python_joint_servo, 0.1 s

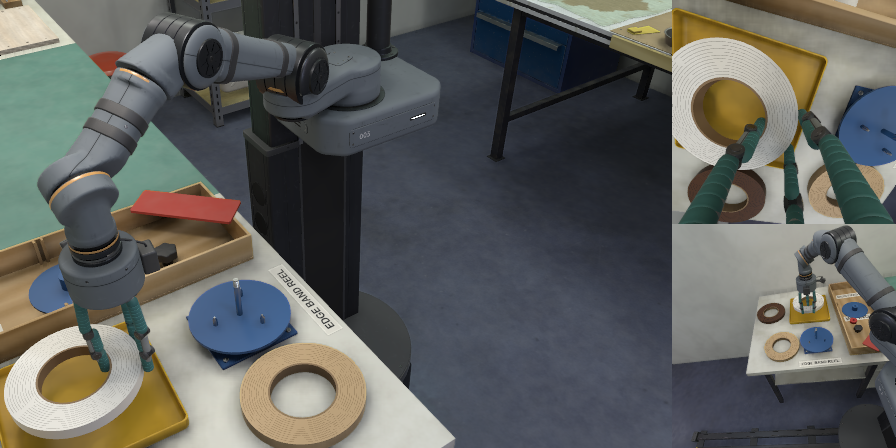R joints 72 -7 57 66 -18 68 -139, 316 -571 72, 0 2 -100, -82 57 1, 56. Torso joints 739. Base. Camera 1052 -700 833, -66 45 -61, 56 83 0
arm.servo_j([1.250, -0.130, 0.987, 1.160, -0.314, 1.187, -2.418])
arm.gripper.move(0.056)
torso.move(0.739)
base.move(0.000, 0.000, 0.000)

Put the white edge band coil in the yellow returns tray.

arm.servo_j([1.247, -0.133, 1.008, 1.200, -0.290, 1.087, -2.375])
arm.gripper.move(0.043)
